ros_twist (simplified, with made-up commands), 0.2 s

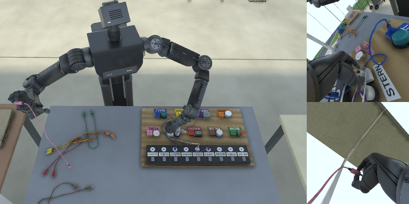R 400 -470 585, 81 -21 55, -55 9 83, 3, tips 14 27 90, 15 47 92, 6 38 53, -8 36 47, -18 35 43. L 408 220 53, 6 -7 -100, 11 99 -6, 15, tips 12 -20 105, 13 -59 105, 5 -37 63, -8 -34 56, -18 -33 49. Base. Camera 1162 -169 1436, -57 21 -79, 31 95 3

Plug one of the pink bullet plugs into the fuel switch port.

right_twist: {linear: {x: 0.000, y: -0.002, z: 0.161}, angular: {x: -0.01, y: 0.01, z: 0.01}}
right_gripper: {position: 0.000}
right_thumb: {thumb_x: 0.000, thumb_y: 0.000, thumb_z: 0.000}
right_index: {index_x: 0.000, index_y: 0.000, index_z: 0.000}
right_middle: {middle_x: 0.000, middle_y: 0.000, middle_z: 0.000}
right_ring: {ring_x: 0.000, ring_y: 0.000, ring_z: 0.000}
right_little: {little_x: 0.000, little_y: 0.000, little_z: 0.000}
left_twist: {linear: {x: 0.000, y: 0.000, z: 0.000}, angular: {x: 0.00, y: 0.00, z: 0.00}}
left_gripper: {position: 0.015}
left_thumb: {thumb_x: 0.000, thumb_y: 0.000, thumb_z: 0.000}
left_index: {index_x: 0.000, index_y: 0.000, index_z: 0.000}
left_middle: {middle_x: 0.000, middle_y: 0.000, middle_z: 0.000}
left_ring: {ring_x: 0.000, ring_y: 0.000, ring_z: 0.000}
left_little: {little_x: 0.000, little_y: 0.000, little_z: 0.000}
cmd_vel: {linear: {x: 0.000, y: 0.000}, angular: {z: 0.00}}
